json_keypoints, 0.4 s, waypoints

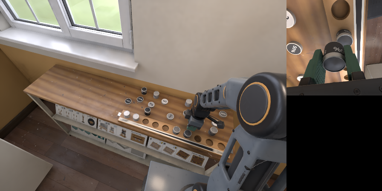R 392 34 98, 1 0 -100, -100 10 -1, 35. Base. Camera 14 186 718, 62 16 -77, 25 -97 0
{"arm": {"points": [390.9, 33.3, 218.1, 418.8, 31.2, 98.2, 364.3, 36.5, 97.9]}, "base": [0.0, 0.0, 0.000]}

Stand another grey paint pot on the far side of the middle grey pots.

{"arm": {"points": [364.7, -18.8, 211.2, 386.9, -21.1, 91.3, 343.3, -16.9, 91.2]}, "base": [-0.1, 0.0, 0.000]}
